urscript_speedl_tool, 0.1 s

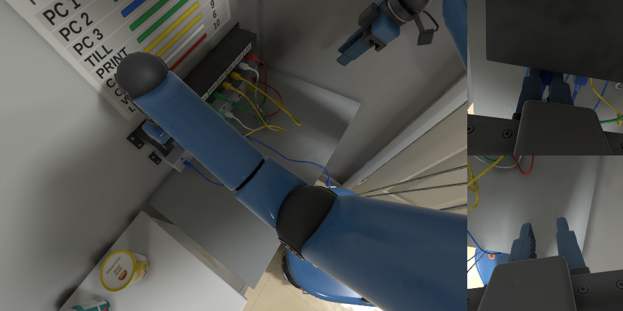R 238 421 475, -47 87 15, 29 -1 96, 28. L -188 444 259, -10 99 7, 58 0 82, 13. Base. Camera 1464, -11 90 43, 99 13 0

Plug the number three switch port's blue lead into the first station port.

speedl(in_tool([0.000, 0.000, 0.000, 0.00, 0.00, 0.00]), a=5) # right
rq_move(180) # right
speedl(in_tool([0.018, 0.006, 0.002, 0.00, 0.00, 0.00]), a=5) # left
rq_move(255) # left
set_base([0.000, 0.000, 0.00])
